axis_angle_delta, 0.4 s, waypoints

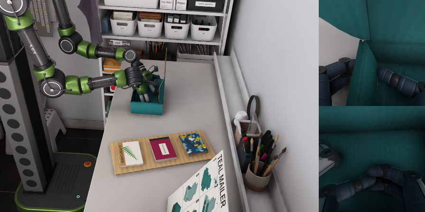R 556 -34 2, 32 11 -94, 6 -99 -10, 0, tips 0 -3 125, 12 0 128, -12 0 125. L 621 82 6, 73 8 -68, -1 -99 -13, 17, tips 0 16 126, 12 -19 130, -12 -17 127. Base. Camera 609 -1318 923, 0 81 -59, 100 3 5

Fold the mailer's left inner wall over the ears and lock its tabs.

right position: -0.2 0.2 -1.2; rotation: 0.93 0.36 -0.11 0.8; gripper: 0.0; thumb: 0.0 0.7 -0.4; index: 0.0 -0.6 -0.4; middle: 0.0 -0.4 0.0
left position: -0.2 0.2 -1.4; rotation: -0.05 -0.95 -0.30 1.2; gripper: 0.0; thumb: 0.0 -0.7 -0.3; index: 0.0 1.0 -0.4; middle: 0.0 0.9 -0.1
base: 0.0 0.0 0.0
